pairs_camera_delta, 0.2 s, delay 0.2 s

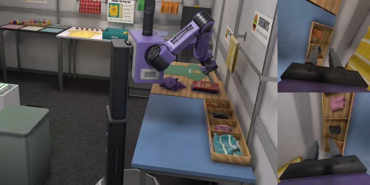R 481 -74 1966, 51 83 24, -86 49 14, 36. L 472 -157 2127, 36 87 34, 93 -32 -15, 36. Base. Camera 1709, 6 -93 -37

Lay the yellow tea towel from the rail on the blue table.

R: position x=+5 y=-72 z=+2 rotation rx=+1.2 ry=+6.6 rz=+5.1 | L: position x=+14 y=-72 z=+9 rotation rx=-0.2 ry=+6.8 rz=+0.9 | base forward=+0 left=+0 turn_left=+0.0
